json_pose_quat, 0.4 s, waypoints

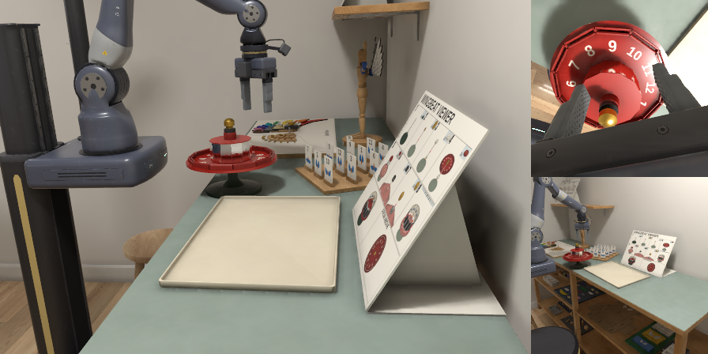R 455 18 216, -1 0 -100, 74 -68 0, 71. Base. Camera 627 -1249 398, -12 95 -28, 99 11 -5
{"arm": {"position": [0.455, 0.018, 0.216], "rotation": [0.001, 0.916, 0.402, -0.003], "gripper": 0.071}, "base": [0.000, 0.000, 0.000]}

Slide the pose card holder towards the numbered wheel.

{"arm": {"position": [0.543, 0.046, 0.165], "rotation": [0.002, 0.956, 0.292, 0.000], "gripper": 0.104}}
